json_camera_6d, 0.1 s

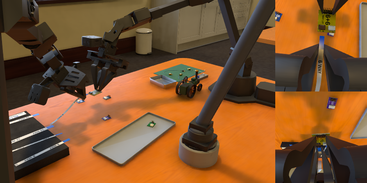R -125 -16 852, -32 95 -2, 79 25 -56, 15. L -169 16 814, 34 62 70, 80 20 -57, 6. Camera 1182, 1 -91 -41
{"right": {"position": [-0.125, -0.016, 0.852], "rotation": [0.524, 0.197, 0.829, 0.789, 0.255, -0.560], "gripper": 0.015}, "left": {"position": [-0.169, 0.016, 0.814], "rotation": [0.494, -0.756, 0.430, 0.799, 0.199, -0.568], "gripper": 0.006}}

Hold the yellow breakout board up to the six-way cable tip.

{"right": {"position": [-0.125, -0.016, 0.852], "rotation": [0.524, 0.197, 0.828, 0.789, 0.255, -0.560], "gripper": 0.010}, "left": {"position": [-0.168, 0.019, 0.814], "rotation": [0.491, -0.757, 0.430, 0.800, 0.198, -0.567], "gripper": 0.001}}
